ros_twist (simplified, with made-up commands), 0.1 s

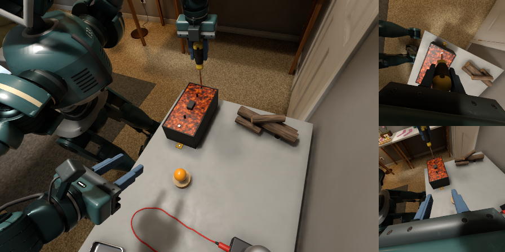R 379 -298 261, 22 79 -57, 96 -28 -1, 46. L 454 113 248, -1 0 -100, 100 0 -1, 33. Base. Camera 587 -409 628, -22 52 -82, 97 23 -11

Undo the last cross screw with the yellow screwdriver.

right_twist: {linear: {x: 0.000, y: 0.000, z: 0.000}, angular: {x: 0.00, y: 0.00, z: 0.00}}
right_gripper: {position: 0.046}
left_twist: {linear: {x: 0.001, y: 0.000, z: 0.030}, angular: {x: 0.00, y: 0.04, z: -0.36}}
left_gripper: {position: 0.000}
cmd_vel: {linear: {x: 0.000, y: 0.000}, angular: {z: 0.00}}
